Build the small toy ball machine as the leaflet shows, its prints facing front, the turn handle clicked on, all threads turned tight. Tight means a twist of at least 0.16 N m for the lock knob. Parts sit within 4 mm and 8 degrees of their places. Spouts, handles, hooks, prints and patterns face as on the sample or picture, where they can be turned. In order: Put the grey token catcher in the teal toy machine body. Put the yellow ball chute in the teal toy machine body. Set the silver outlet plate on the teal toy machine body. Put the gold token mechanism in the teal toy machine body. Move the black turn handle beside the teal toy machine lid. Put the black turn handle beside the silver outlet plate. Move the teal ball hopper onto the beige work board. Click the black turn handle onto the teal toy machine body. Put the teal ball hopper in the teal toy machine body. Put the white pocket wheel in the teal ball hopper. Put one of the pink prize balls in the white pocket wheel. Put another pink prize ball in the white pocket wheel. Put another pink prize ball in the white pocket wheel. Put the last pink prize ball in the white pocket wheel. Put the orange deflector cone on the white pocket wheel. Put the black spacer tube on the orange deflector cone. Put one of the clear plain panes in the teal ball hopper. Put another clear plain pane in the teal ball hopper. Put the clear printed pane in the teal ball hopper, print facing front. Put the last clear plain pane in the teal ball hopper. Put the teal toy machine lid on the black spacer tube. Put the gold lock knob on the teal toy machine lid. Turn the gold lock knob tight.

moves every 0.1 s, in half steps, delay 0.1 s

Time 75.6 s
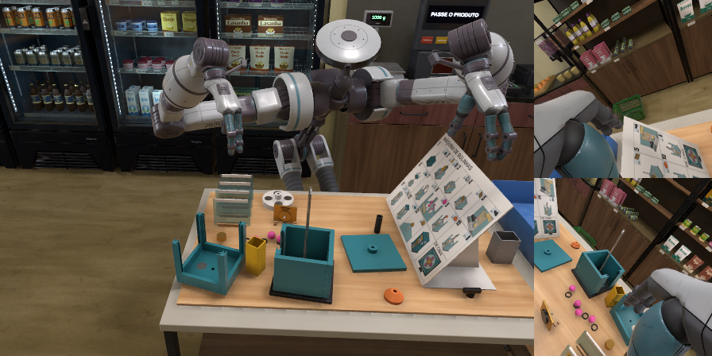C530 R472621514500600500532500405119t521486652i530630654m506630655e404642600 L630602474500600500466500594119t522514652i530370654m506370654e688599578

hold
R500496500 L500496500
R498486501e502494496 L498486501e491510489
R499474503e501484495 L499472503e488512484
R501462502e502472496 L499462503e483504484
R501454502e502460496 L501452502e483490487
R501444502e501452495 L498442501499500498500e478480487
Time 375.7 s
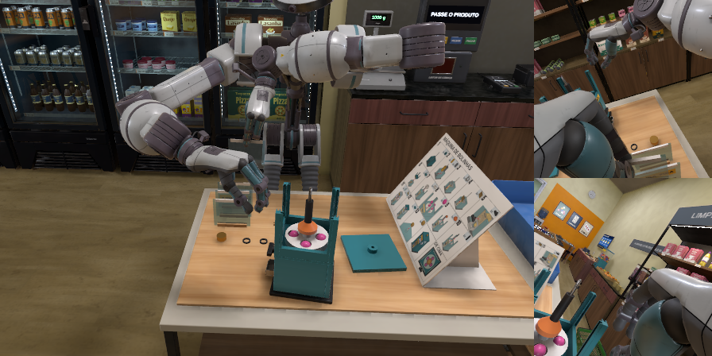C530 R493624430548583471571444457020t522538653i534578654m509579654e395616552 L487626522476597495487502599000t521455654i525437654m508444579e603555521

L556448415e593488530
L557452414500504500500e586498530
L559458413e580504528
L561458412498504501500e573502531
L560462410e567504529
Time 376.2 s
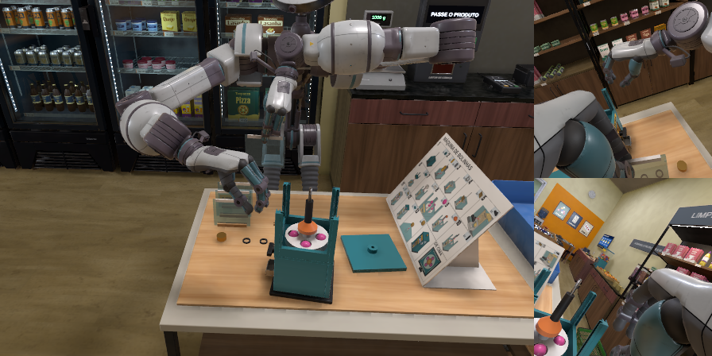C530 R493623430548583471571444457020t522538653i534578654m509579654e395615552 L503612498476597496490501600000t521455654i525437654m508444579e629553530

L560466410498504501500e556508527
L560466410e550510524
L559464408498504501500e547508523
L560468410e537508519
L561472412500502500500e531508516
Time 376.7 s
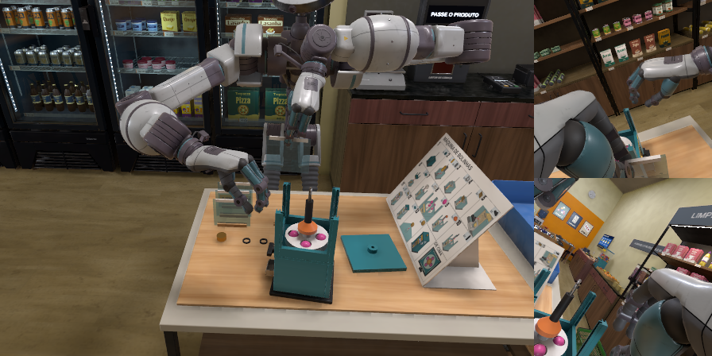C530 R493624430548583471571444457020t522538653i534578654m509579654e395616552 L517604476475597497494502600000t521455654i525437654m508444579e640555535

L554476420500502500500e523510512
L546484430498504501500t504482494i501507497e520510509
L533496447
L524506467
L511510484
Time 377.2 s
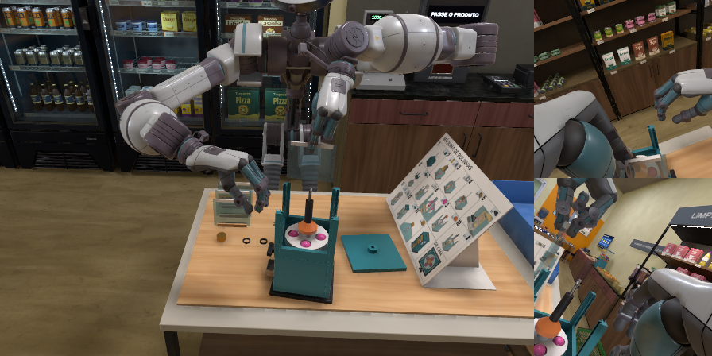C530 R493624430548583471571444457020t522538653i534578654m509579654e395616552 L530600458475597498496501600000t521455653i525437654m508444579e646558538

hold
hold
hold
hold
hold
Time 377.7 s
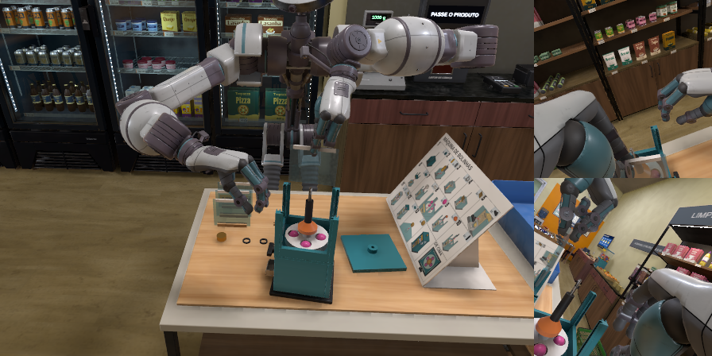C530 R493624430548583471571444457020t522538653i534578654m509579654e395616552 L530601457475597497496502600000t521455653i525437654m508444579e646558538

L501502502504498500500
L501504502506496499500
L501504502507494500500
L500502500
L500504500503498501500
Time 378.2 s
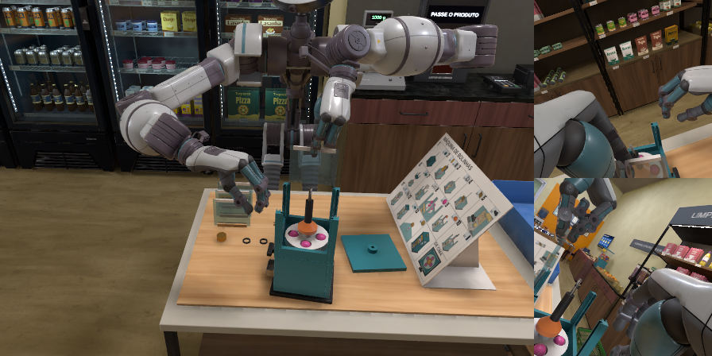C530 R493624430548583471571444457020t522538653i534578654m509579654e395616552 L530602458475597500493498600000t521455653i525437654m508444579e646558537

L500506500502498499500
hold
hold
Lt505482494i501506497
hold
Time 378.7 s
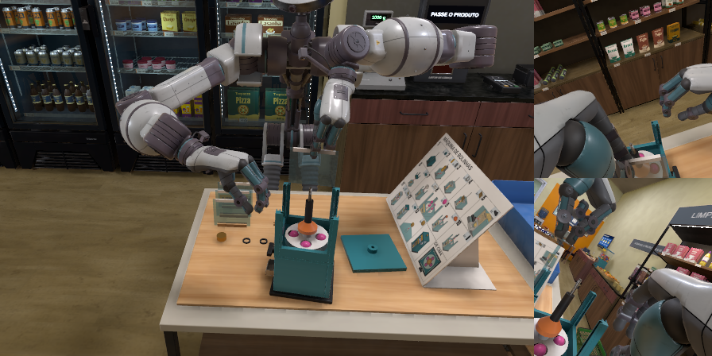C530 R493624430548583471571444457020t522538653i534578654m509579654e395616552 L530603458475597501492497600000t521455653i525437654m508444579e645558537

hold
L502502499
L502506499501502502500
L502508499
L500508500
L500508500
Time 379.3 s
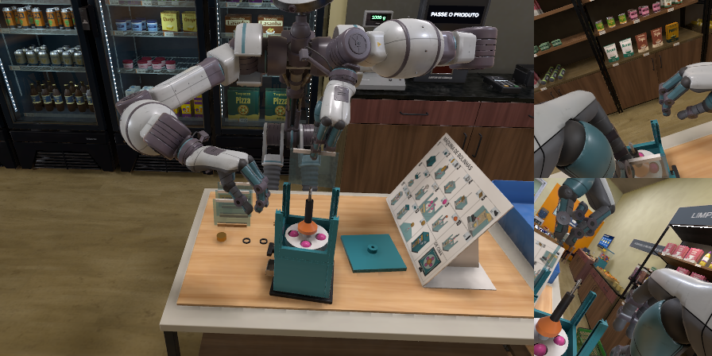C530 R493624430548583471571444457020t522538653i534578654m509579654e395616552 L530604458474597501493497600000t522455653i525437654m508444579e645559537

L500508500
hold
L500502500
hold
hold
L501512502
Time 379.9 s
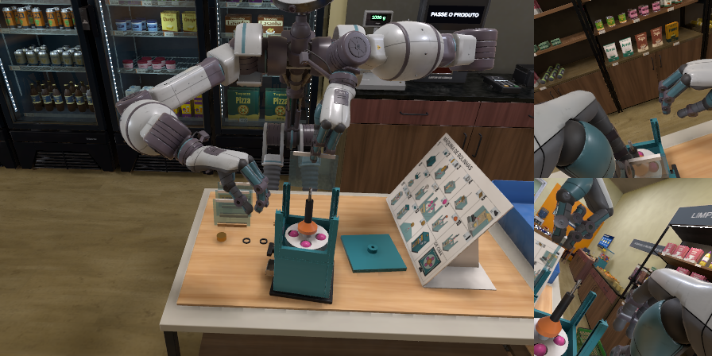C530 R493624430548583471571444457020t522538653i534578654m509579654e395616552 L530605458474597501493497600000t522455653i525437654m508444579e646560537

L501528502
L500546500e501514497
L500554500e502514496
L498560501499500498500
L498560501
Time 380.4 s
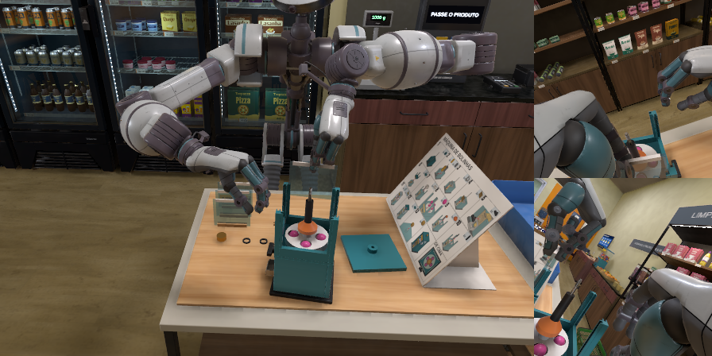C530 R493624430548583471571444457020t522538653i534578654m509579654e395616552 L531615458474597501493497600000t522455653i525437654m508444579e646564536

L499560503
L501550502
L500534500
L500520500500502500500
hold
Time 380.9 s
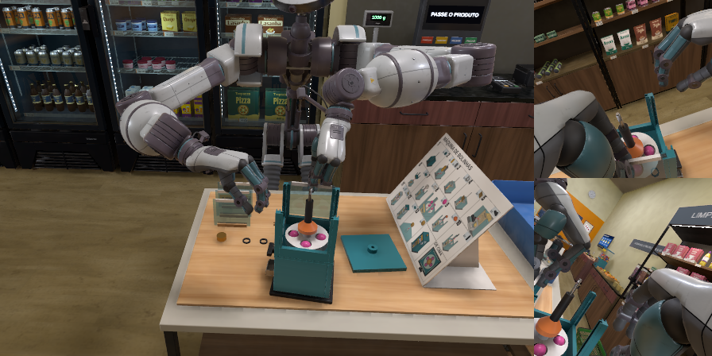C530 R493624430548583471571444457020t522538653i534578654m509579654e395616552 L531627458475597501493497600000t522455653i525437654m508444579e646570535

L501502502
hold
hold
L500502500t504486496i501505498
Lt501495499i500501500
Lt500501500i500499500
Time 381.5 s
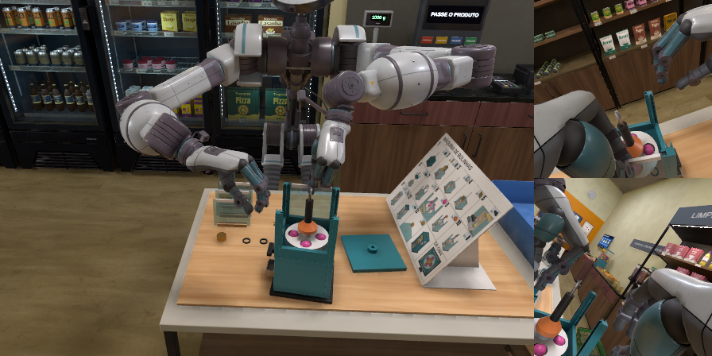C530 R493624430548583471571444457020t522538653i534578654m509579654e395616552 L531628458475597501494497600000t522455654i525437654m508444579e647571535

hold
Lt500501500i500499500
hold
Lt501502499i499495501
Lt501505499i498485502m500501504
